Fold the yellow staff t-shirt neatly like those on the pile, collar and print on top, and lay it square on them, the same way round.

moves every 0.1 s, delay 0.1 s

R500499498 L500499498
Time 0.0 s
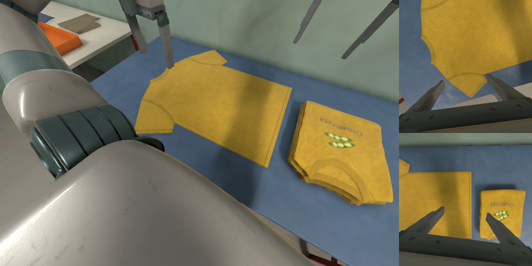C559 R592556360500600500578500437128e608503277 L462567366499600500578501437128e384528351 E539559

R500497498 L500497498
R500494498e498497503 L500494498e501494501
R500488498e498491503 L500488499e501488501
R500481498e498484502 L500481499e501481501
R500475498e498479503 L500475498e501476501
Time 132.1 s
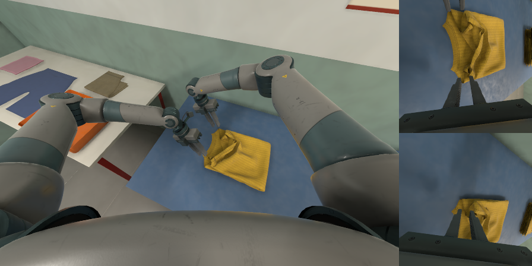C556 R525660371544588482581452466024e560561343 L505659324548585480579448467025e391580327 E500556

R506484497503500508500 L506485498503500509500
R507486497503500507500 L506487498503500507500
R506489497502500506500 L507489498503500506500
R506490497 L506491498502500505500
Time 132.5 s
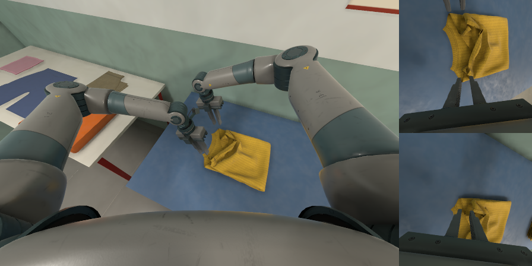C556 R527654371535592485585462464024e571555343 L507654324539591484584458466025e398574332 E500556

R504493498501500503500
hold
hold
hold
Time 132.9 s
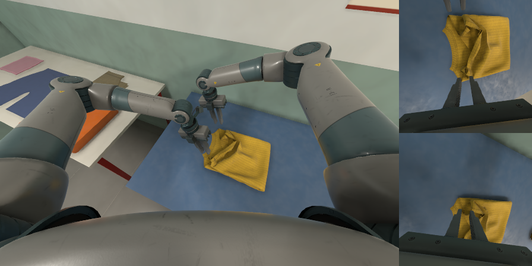C556 R528652370531594487587466464024e575553343 L508652324535593486586462465025e401572334 E500556

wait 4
R500500499
hold
hold
R500499499
hold
hold
R503499496 L502499497
R506499493501500501497 L504499495501500501500
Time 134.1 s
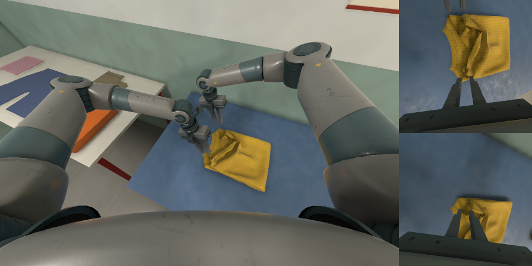C556 R528652370531594487587466464024e576553343 L508652324535593485586462465025e402572334 E500556

R510500490501500502500 L507499493501500502500
R513500488501500503500 L508500492502501503503
R516500485501501504500 L510500491502500504500
R518501483502501505500 L511500489502500504504
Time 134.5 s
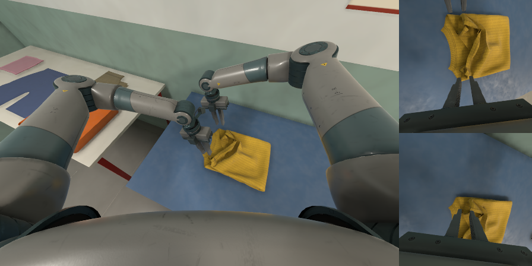C556 R531653368530595488587468463024e580552342 L510652322533593486586464464026e405572335 E500556

R521501481502500505500 L513499487502500505500
R524502478502500506493 L514499485502500506500
R527503475502500506500 L516499484503500506500
R530505474503500507496 L518499482503500507505e539495510
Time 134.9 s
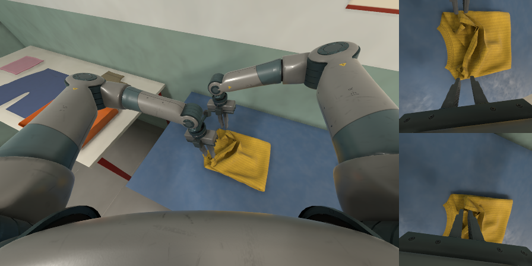C556 R537653363524596490589474463014e591551339 L514652318528595488588469464030e412571338 E500556

R533506472503500508500 L519500480503500508500e544494510
R535506472503500508500e555501474 L520500479503500508500
R539507470503500509500e555502470 L520500479503501508500
R541507470504500508497e558501465 L521499479504501508504
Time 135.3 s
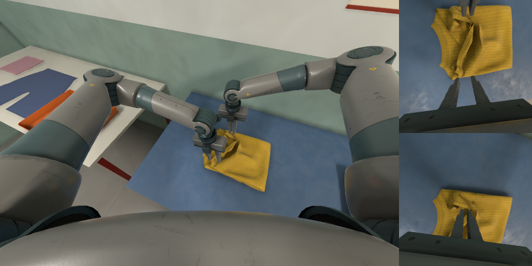C556 R547655354516598493591483462010e608551333 L519653313520598492590478463035e426570341 E500556

R542509470504500508500e557505461 L520498480504500508500
R540510472503500508495e553505460 L519499480504500508500
R533511476503500507500e545506463 L517499482503500507500
R525512481502500506500e533509470 L515500483502500506504
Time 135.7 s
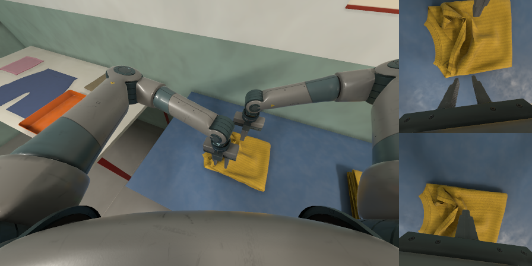C556 R560658345507600498592493461000e627552321 L526652307511599496592488462039e442568342 E500556

R515514487502500505500 L513499485502500505500
R509517492 L511499487502500505500
R505520495 L510499489502500504500
R503521497 L508499490502500504500
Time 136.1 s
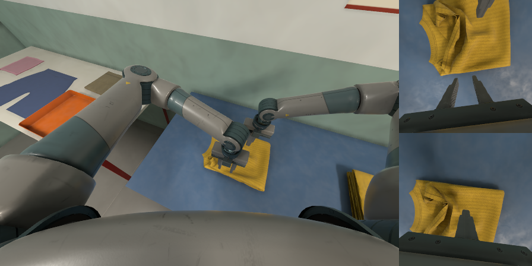C556 R567663341500600500592500461000e636555313 L531652302505600498592495461043e453568342 E500556

R501521497 L507499491
R500519499 L505499493501500502500
R497513500 L503499495
R494507501
